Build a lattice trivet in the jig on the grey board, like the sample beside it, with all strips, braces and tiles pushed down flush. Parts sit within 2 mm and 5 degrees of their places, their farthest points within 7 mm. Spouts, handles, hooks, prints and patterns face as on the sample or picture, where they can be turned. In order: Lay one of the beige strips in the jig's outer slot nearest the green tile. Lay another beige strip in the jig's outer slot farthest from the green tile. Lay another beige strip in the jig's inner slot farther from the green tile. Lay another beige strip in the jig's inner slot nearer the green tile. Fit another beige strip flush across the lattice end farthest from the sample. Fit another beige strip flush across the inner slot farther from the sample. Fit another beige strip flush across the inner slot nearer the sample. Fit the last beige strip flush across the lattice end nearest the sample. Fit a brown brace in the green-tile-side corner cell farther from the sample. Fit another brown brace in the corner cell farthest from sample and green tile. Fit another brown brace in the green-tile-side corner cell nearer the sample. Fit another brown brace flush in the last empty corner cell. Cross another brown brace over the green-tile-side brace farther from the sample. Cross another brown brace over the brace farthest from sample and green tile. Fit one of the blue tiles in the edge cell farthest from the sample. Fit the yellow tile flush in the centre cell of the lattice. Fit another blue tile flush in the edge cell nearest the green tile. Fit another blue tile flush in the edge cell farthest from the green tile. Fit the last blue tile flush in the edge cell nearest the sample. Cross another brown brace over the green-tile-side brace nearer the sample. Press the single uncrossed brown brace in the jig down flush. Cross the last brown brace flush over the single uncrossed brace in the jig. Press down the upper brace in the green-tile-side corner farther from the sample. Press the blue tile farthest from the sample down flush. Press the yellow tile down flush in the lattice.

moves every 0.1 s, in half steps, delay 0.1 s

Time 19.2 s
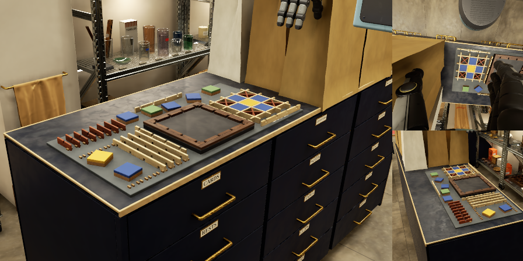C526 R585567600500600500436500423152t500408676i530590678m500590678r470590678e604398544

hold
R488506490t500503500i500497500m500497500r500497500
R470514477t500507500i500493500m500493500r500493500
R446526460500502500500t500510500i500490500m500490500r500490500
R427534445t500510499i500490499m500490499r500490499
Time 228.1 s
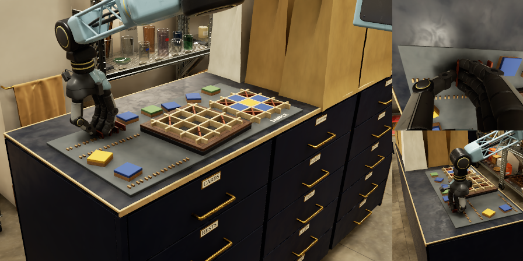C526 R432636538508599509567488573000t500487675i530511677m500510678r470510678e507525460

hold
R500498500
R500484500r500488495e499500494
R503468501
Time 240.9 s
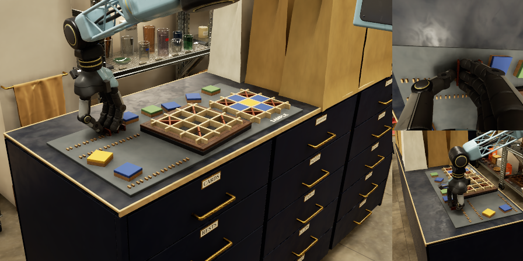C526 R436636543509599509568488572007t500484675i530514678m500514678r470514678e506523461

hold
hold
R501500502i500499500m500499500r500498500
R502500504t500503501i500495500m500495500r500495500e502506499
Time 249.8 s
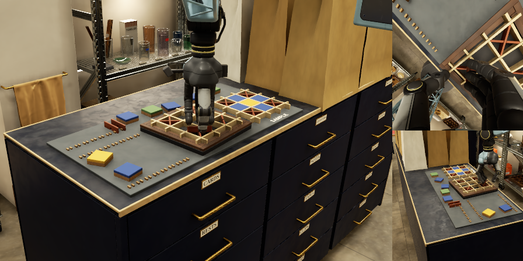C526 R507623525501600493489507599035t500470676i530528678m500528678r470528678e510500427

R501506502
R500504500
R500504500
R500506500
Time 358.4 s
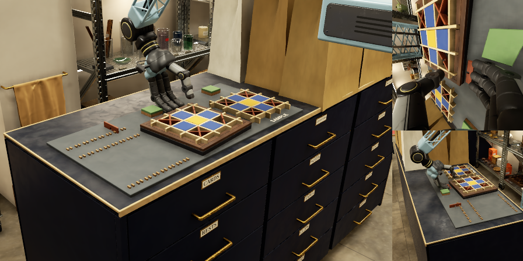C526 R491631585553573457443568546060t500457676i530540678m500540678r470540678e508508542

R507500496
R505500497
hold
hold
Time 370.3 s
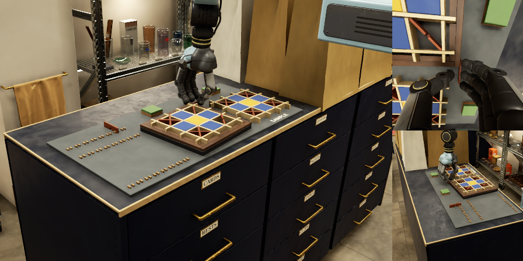C526 R503634595494600504422493562013t500481676i530517678m500517678r470517678e524458550

R502512499
R502512499
hold
hold
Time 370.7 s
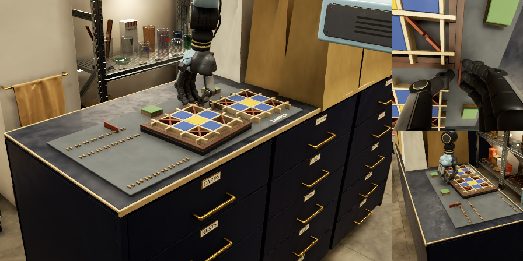C526 R503636595494600504422493562013t500481676i530518678m500517678r470517678e524459551

hold
R500500500t500503500r500497500
R498500501t500505500r500495500
Rt500505500r500495500
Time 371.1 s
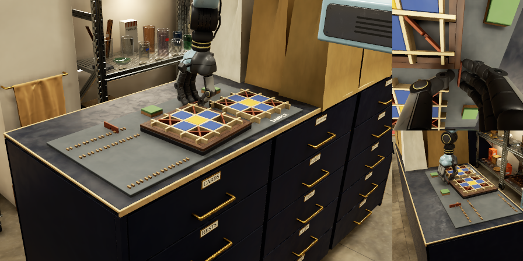C526 R503636595494600504422493562012t500482676i530518679m500517678r470516678e524459551

R501496502t500505500r500494500
R501482502t500505500r500494500
R501466497502502499500t500505500r500494500
R499448489502508499500t500502499i500497499m500498499r500498499
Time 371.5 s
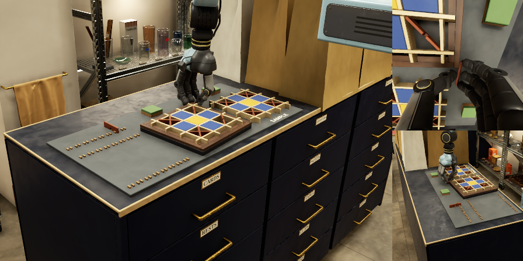C526 R503633595494600505422493563006t500488676i530518678m500517678r470509679e524457550

R499442476501516497500t500508496i500493498m500493498r500496498e481454440
R495456460503532496500t500515493i500489497m500489497r500492496e459470415
R494480445504546494500t500519490i500488496m500488496r500490495e440492396
R495496437504556491500t500515492e431512382
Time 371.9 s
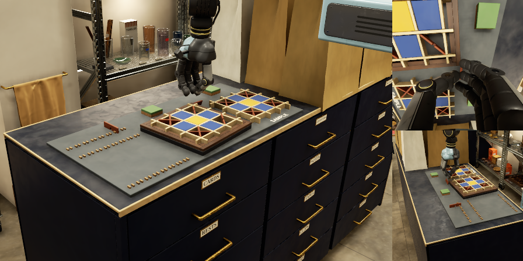C526 R503624588498600507437493577000t500496673i530508676m500514677r470501675e517450535

R495500437504558489500t500508496i500498500m500492498r500498500
R496500439502556490500t500501499i500504502m500495499r500504503
R495500442502552490500t500496502i500507503m500498500r500507504
R498504452500546491500t500495502i500506502m500499500
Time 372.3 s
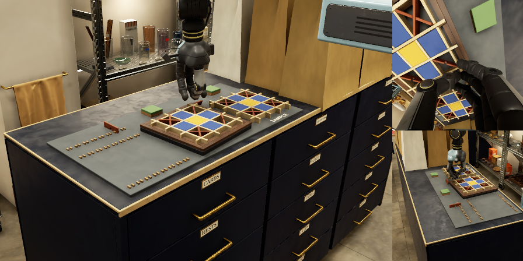C526 R502624575507599508472495596000t500495673i530508676m500514678r470502676e505455512

R499510462499534494500m500499500
R500512478500520496500t500501499i500501500m500497499r500501500
Rt500509495i500495498m500493497r500495498
R499502498500502500500t500517491i500491497m500489496r500491496
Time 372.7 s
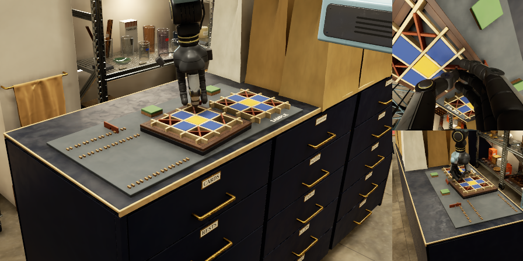C526 R502626570512599506488495599000t500493674i530511677m500514678r470504677e502459504

Rt500515492m500490496
Rt500507497i500499500m500493498r500499500
R500496504500496500500t500503498i500503501m500495498r500504501
R499484516501490502500t500492500i500510502m500501499r500513503
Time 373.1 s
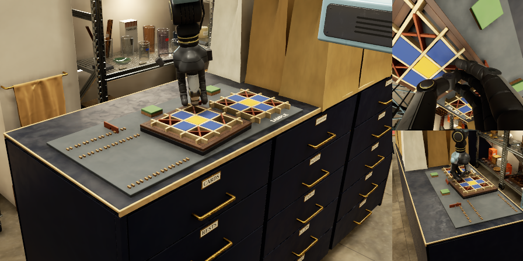C526 R502625570512599506487495599000t500496672i530505675m500515678r470499675e501459504

R499478534500478504500t500481502i500516502m500509500r500521503
R500484554499464507500t500477503i500517503m500512501r500521503
R501494569497452508500t500481503i500512502r500516502e539474595
R501498578498446510500i500506501e550478611
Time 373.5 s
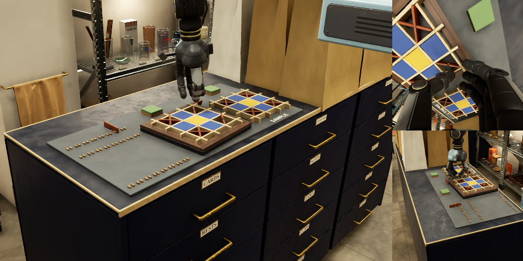C526 R502623578507599508470495595021t500479675i530521678m500523678r470518678e505455511

R501502578498446510500t500496501m500501500r500504500
R502508571496450511500
R500514561496458509500
R500524540496470506500
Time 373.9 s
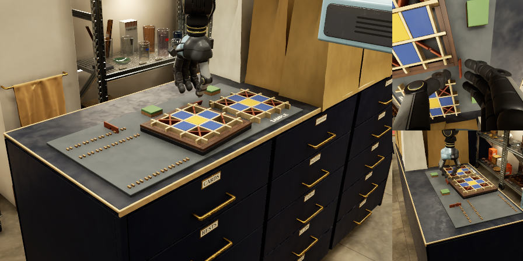C526 R502624594497600506435494576030t500472676i530524678m500526678r470524678e518452538

R500528518499482503500t500501500m500499500
R500518504
hold
hold
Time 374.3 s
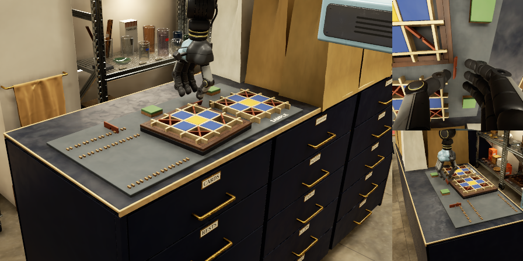C526 R501628597495600505429493570029t500473676i530524678m500525678r470524678e520455544

hold
R500502500t500502500i500497500m500497500r500497500
R499506498t500503499i500498499m500498499r500498499
R501510497500502500500t500501500i500499500m500499500r500499500
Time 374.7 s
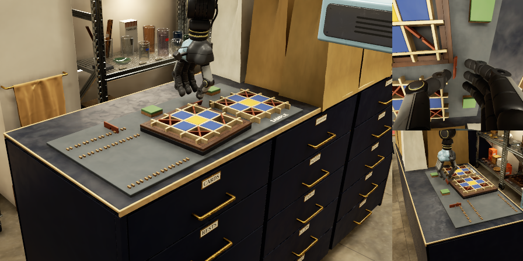C526 R502628597495600505429493570026t500474676i530523678m500523678r470523678e520455544

R501512497t500501500i500499500m500499500
R500512500501502502500t500506498i500497499m500496499r500497499
R500512500t500501500i500499500m500499500r500499500
R502512499t500503500i500498500m500498500r500498500
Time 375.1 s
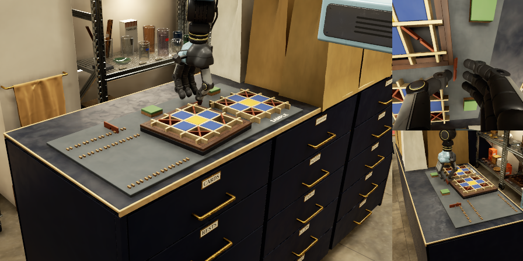C526 R502631597495600506430492571020t500477675i530521678m500521678r470521677e521457545

R502512499t500499501i500501500m500501500r500500501
R500512500i500501500
R501512502
R501512502
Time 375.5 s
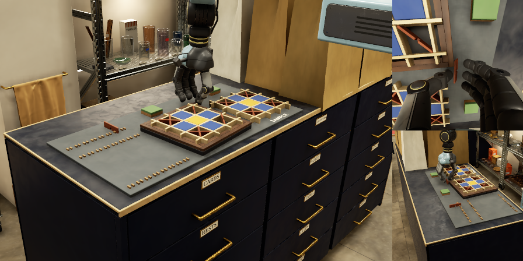C526 R502633596495600505430492571021t500477676i530522678m500522678r470521678e521459547

R500512500
R500510500
R500510500
R500508500
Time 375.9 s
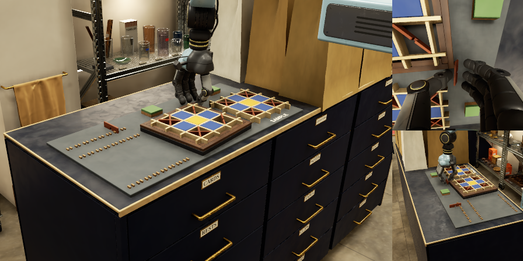C526 R502635597495600506430492571022t500477676i530522678m500522678r470521678e520460548

R500506500
R500504500
R499504498
R499504498
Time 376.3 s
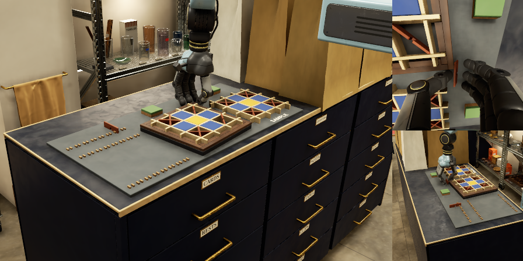C526 R502637597495600506430492571021t500477675i530522678m500522678r470521678e520462548

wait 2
R500500500t500502500i500498500m500498500r500497499
R500498500t500504500i500496500m500496500r500494499
Ri500496500r500495500
R500496500t500504500i500496500m500496500r500496500
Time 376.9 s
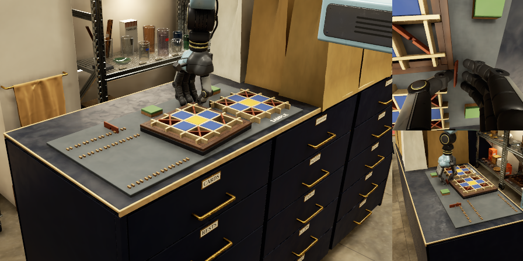C526 R502636597495600505430492571017t500479675i530519678m500519678r470518678e520462548

Rt500504500i500496500m500496500r500496500
Ri500496500m500496500r500495500
Rt500504500i500496500m500496500
Rt500504500i500496500m500496500r500495500
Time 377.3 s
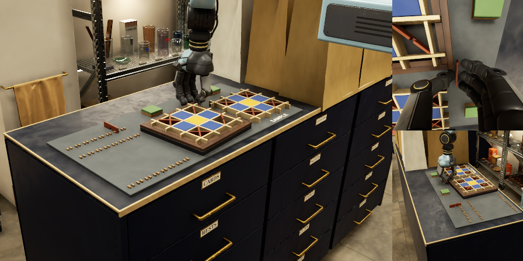C526 R502636597495600506430492571008t500484675i530514678m500514678r470512678e520461548

Ri500496500m500496500r500495500
Rt500504500i500495500m500496500r500495500
Rt500499500i500501500m500496500r500501500
Ri500501500m500495500r500501500
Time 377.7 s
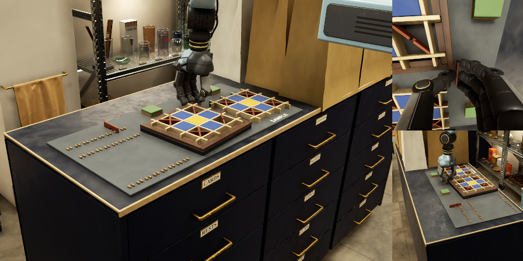C526 R502636597495600506430492571003t500485676i530512678m500511678r470509679e520461548

R502496499t500508497i500495498m500497499r500495498
R502490499t500517493i500491497m500494497r500490497
R500484500t500523489i500488495m500491495r500487495
R500482500m500490495
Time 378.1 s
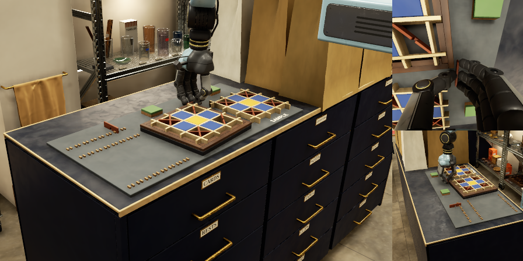C526 R502634596495600506430492571000t500487675i530511678m500510678r470508678e521460547

R498488501
R500494500t500520490
hold
hold
R500482500
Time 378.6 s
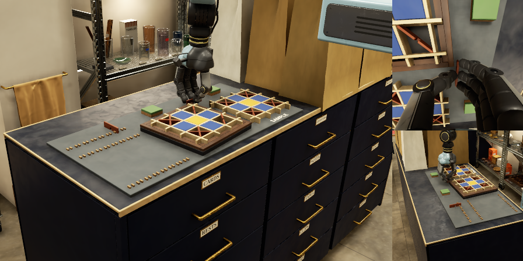C526 R502633596495600506430492571000t500487675i530511678m500510678r470508678e521458547

R501466497499504498500e494476474
R500456478501516497500e478470444
R500462451502530495500e463472418
R497474432503542492500e455482406
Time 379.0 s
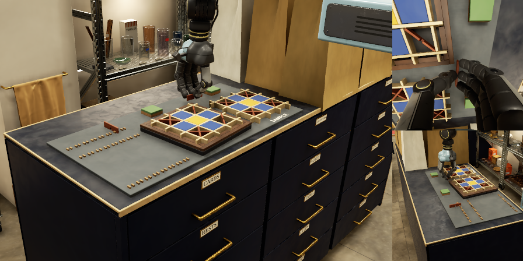C526 R502626594496600506436493576000t500487675i530511678m500510678r470508678e518453537

R498490425504550489500e452498406
R499500424504554489500e451508399
R499502427501554488500e447518388
R500504435500546491500
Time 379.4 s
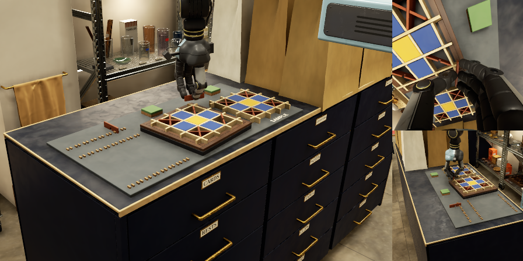C526 R502624579505600508466494594000t500487675i530511678m500510678r470508678e508453518

R498510452501534493500
R502512472500520496500
R500506491500510496500
R501502497499502498500
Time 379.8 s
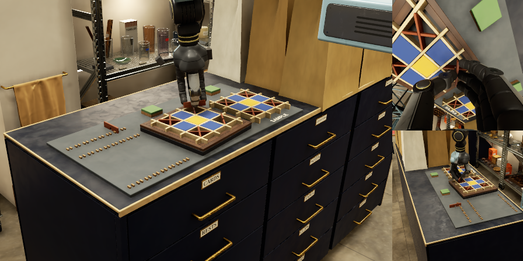C526 R502625570511599506486495599000t500487675i530511678m500510678r470508678e503457507

hold
hold
hold
R501502502
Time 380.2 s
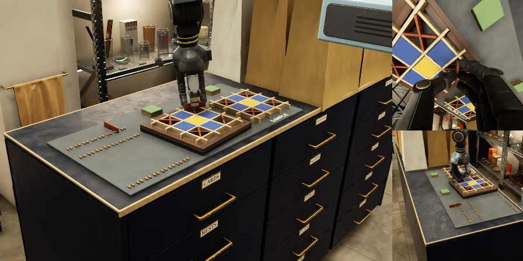C526 R502626570512599506487496599000t500487675i530511678m500510678r470508678e503457507

R501504502
R501508502m500489495r500487494
R501508502
R500508500
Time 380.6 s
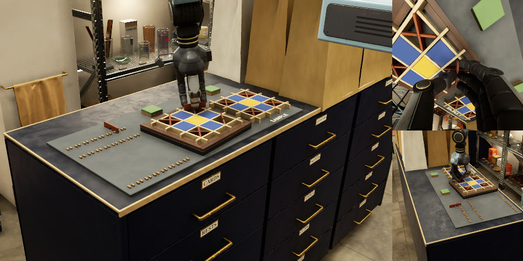C526 R502627570512599506486496599000t500487675i530511678m500510678r470508678e503458508

R497504499
R496502500
R496500500501498502500
R499502498498498505500
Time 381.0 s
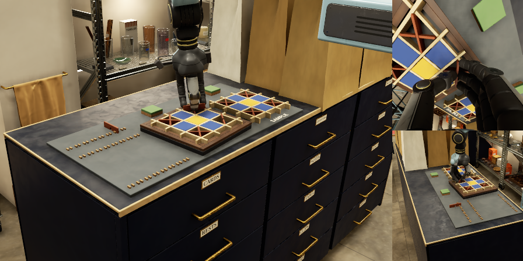C526 R501628570512599506486496599000t500487675i530511678m500510678r470508678e503459508

R503500501497500513500
R505502502497500515500
R505500502497500517500
R504500500497500513500
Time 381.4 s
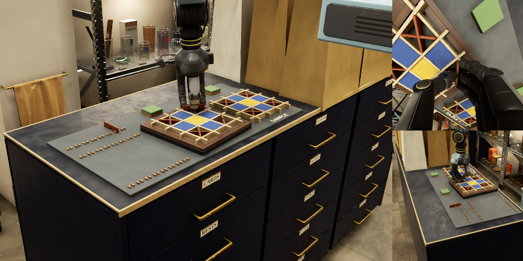C526 R501628570505600505486496599000t500487675i530511678m500510678r470508678e507454517

R503502501
R503504501
hold
R503506501
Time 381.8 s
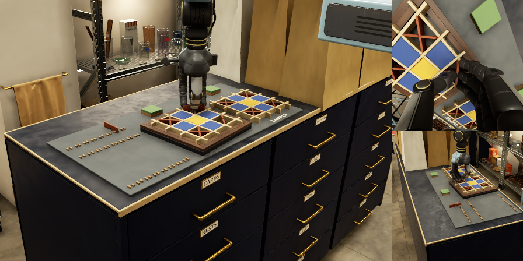C526 R502628570499600504486496599000t500487675i530511678m500510678r470508678e513451527

hold
hold
hold
R500500500
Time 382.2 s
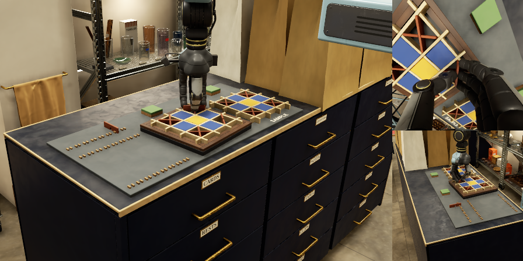C526 R502628570499600504486496599000t500487675i530511678m500509678r470508678e513451527

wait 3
Rt500512495i500493497m500493497r500493497
Rt500502500i500499500m500499500r500499500
Rt500499500i500501500m500501500r500501500
hold
Rt500499499i500501499m500501499r500501499
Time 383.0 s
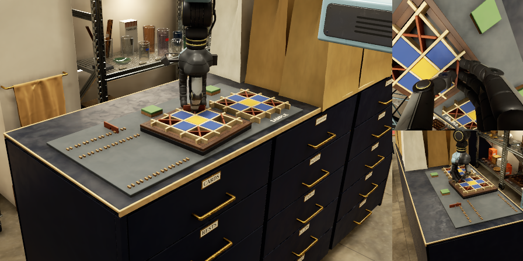C526 R502628570499600504486496599002t500485676i530512678m500511678r470509678e513451527

hold
Rt500496500i500504500m500504500r500504500
Rt500491500i500507500m500508500r500510500
Rt500486500i500510500m500511500r500513500
Rt500481500i500512500m500512500r500514500
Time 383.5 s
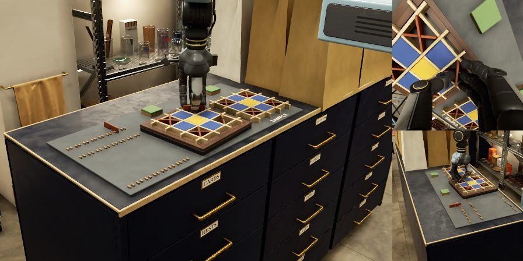C526 R502628570499600504486496599012t500481675i530517678m500516678r470516678e513451527

Rt500482500m500510500
Rt500485500
Rt500491500r500503500
R502502499t500496501m500501501
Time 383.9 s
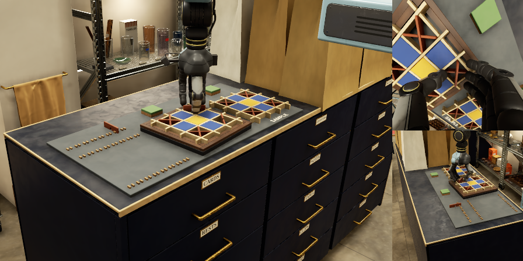C526 R502628570499600504486496599042t500462675i530527678m500528678r470527678e513451527

R502498499t500499501
R502488499t500501501
R500476500t500504501
R501468497497502499500t500507500
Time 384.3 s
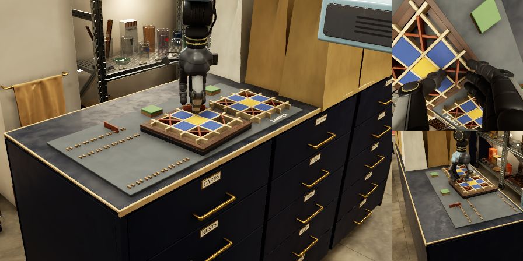C526 R502626570499600504486496599043t500462676i530528678m500528678r470528678e513449526

R502472490493502499500t500507500
R502484477491502500500
R504496469490502498500
R503502471487502497500
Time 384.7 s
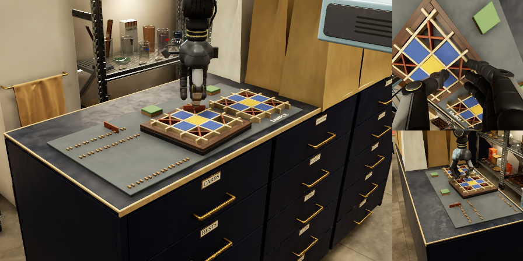C526 R503622566500600498488502599036t500469676i530528678m500528678r470528678e514446524

R502502481490502498500
R501504493493502499500
R502506499
R502506499
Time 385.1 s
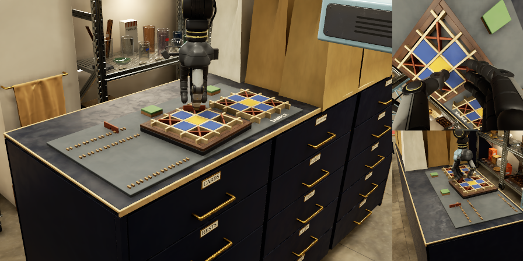C526 R503623563501600493489507599036t500469676i530528678m500528678r470528678e513447524

R500506500
R500504500
R500504500
R498504501
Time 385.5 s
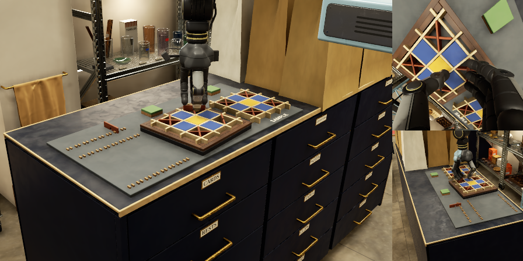C526 R503624563501600493489507599036t500469676i530528678m500528678r470528678e513448525

R500504500
R500506500
R500508500m500501500
R500512500r500500501
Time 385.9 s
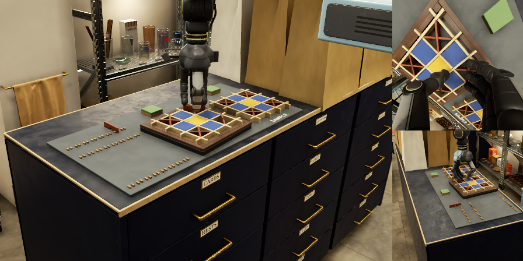C526 R503625564501600493489507599035t500469676i530528678m500527678r470528677e513449525

R500516500
R501518497
R501518497m500502500
R501518497i500501501
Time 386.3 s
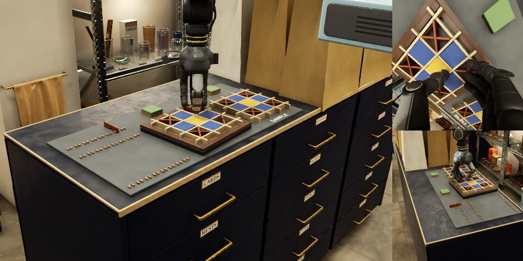C526 R503626564501600494489506599035t500469676i530527677m500527677r470528678e513450526

R502520499m500502501
R502520499m500502501
R500518500m500501501
R501520497r500502501
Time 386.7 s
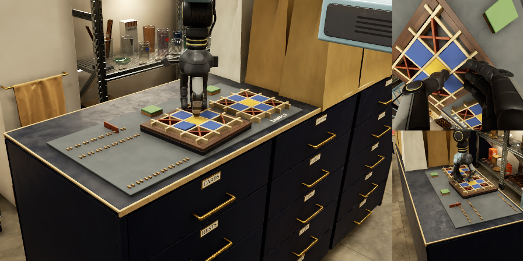C526 R503628564501600494489506599035t500469676i530526677m500527677r470526677e512452527

R501522497i500503501
Ri500504502r500503502
Ri500505502m500504502r500504502
Rr500505502
Ri500507503r500506503
Rm500505503
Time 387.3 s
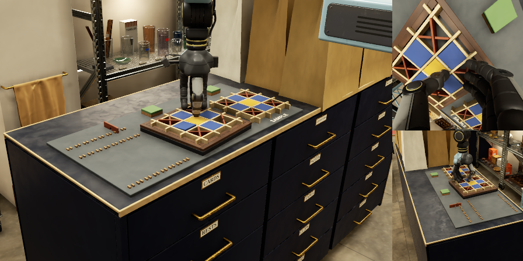C526 R503628564500600495489505599034t500469676i530526677m500527677r470526677e512452527

Ri500508503r500506503
R501514497i500508503m500505503r500507503
R501494497m500505503e500498496
R504478495496508500500m500505502e504484489
R512470492496526500500i500503500m500502500r500503500
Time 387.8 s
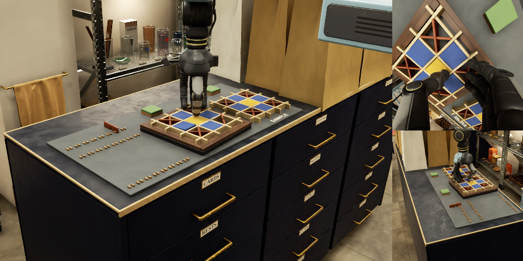C526 R503627563501600494489506599038t500469676i530531680m500530680r470531680e512451526

R520472487498544501500i500497498m500498498r500497498
R521484485498556501500i500496498m500497498
R520492486498560501500i500496499r500497499
R520496486499560498500m500499500r500498500
